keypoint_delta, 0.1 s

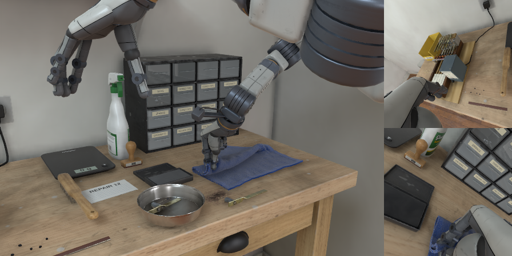R 56 369 906, 0 100 0, -43 0 90, 0, tips 13 38 125, 24 49 125, 6 53 126, -11 43 56, -22 42 51. L -126 92 517, 0 100 0, 98 0 -21, 96, tips 15 12 123, 21 -106 124, 4 -106 125, -13 -107 122, -28 -104 102. Camera 414, 0 28 96, 100 -1 0

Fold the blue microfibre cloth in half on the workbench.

R502514498500501500500501500t508543475i493479489m498479487r500500500l501500500 L500500500
